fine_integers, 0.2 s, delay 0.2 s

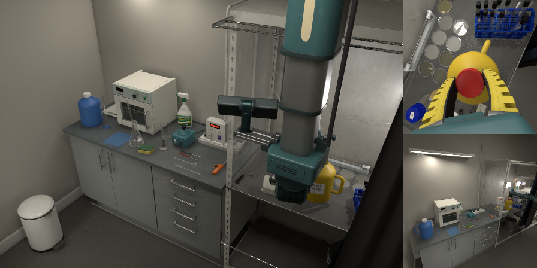R 34 -622 241, -29 -24 -93, -62 78 -1, 53. Base. Camera -304 1066 1369, 47 -72 -51, -84 -54 -1
3394,-62201,24117,9132,-26155,1893,5341,0,0,0

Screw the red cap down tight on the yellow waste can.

3468,-62119,23621,9122,-26164,1834,4380,9,-2,0
